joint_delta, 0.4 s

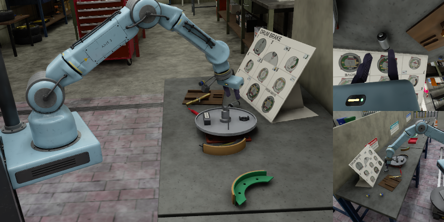R joints 10 53 5 78 -5 35 -32, 736 -68 68, 34 6 -94, -21 98 -1, 39. Torso joints 501. Base. Camera -54 -1118 580, 40 82 -40, 89 -46 -7

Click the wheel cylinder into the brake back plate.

R496540503484507474508500
